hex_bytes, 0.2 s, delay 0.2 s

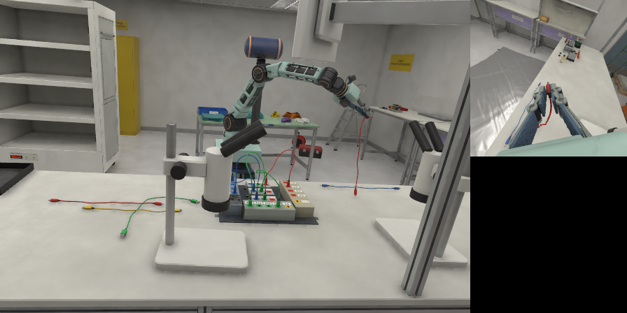R 629 192 1388, 81 54 22, 49 -44 -75, 12. Base. Camera 606, 2 31 95, 100 -8 0

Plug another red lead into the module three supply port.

7717477CA91A7DC63AFF4800800800
